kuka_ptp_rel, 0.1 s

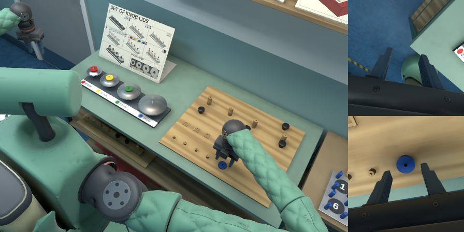R joints 109 78 -118 134 86 -80 56, 525 -375 56, 0 0 -100, 0 -100 0, 52. L joints 103 105 -92 122 93 -100 46, 450 665 181, 0 0 -100, 48 -88 0, 48. Torso joints 595. Base. Camera -149 -531 1124, 54 34 -77, 57 -82 4

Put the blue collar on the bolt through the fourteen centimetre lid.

R: PTP_REL {A1 -0.70, A2 -0.20, A3 -0.19, A4 -0.17, A5 -0.66, A6 0.59, A7 0.14}
